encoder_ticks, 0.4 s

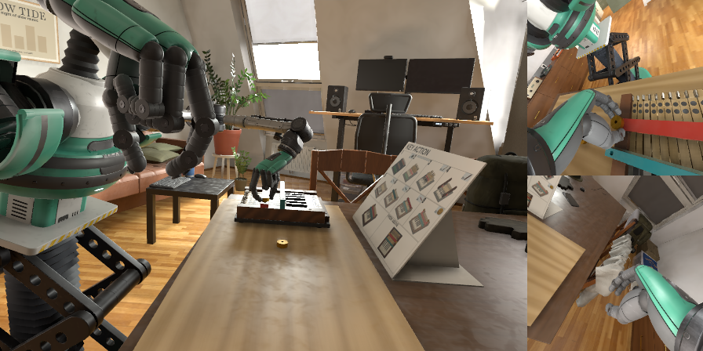R joints 142 98 -92 123 -91 90 -154, 420 -383 303, 1 0 -100, 100 -1 1, 22, tips 15 28 124, 24 65 125, 6 65 125, -10 40 66, -22 39 59. L joints 96 67 -86 93 120 -104 -114, 430 316 92, 0 1 -100, 80 61 0, 26, tips 15 -27 124, 24 -68 126, 6 -68 126, -10 -43 56, -22 -42 51. Torso joints 168. Base. Camera 545 -659 352, -12 97 -20, 99 14 5
3668,3157,998,3453,1016,3070,300,22,15,28,124,24,65,125,6,65,125,-10,40,66,-22,39,59,3142,2814,1067,3102,3418,862,754,26,15,-27,124,24,-68,126,6,-68,126,-10,-43,56,-22,-42,51,168,0,0,2048

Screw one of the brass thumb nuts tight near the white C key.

3668,3158,998,3453,1016,3070,299,22,14,28,124,24,65,125,6,65,125,-10,40,66,-21,39,59,3087,3021,1107,3258,3457,1206,1198,29,15,-25,124,24,-69,126,6,-68,125,-10,-42,57,-22,-42,51,168,0,0,2048
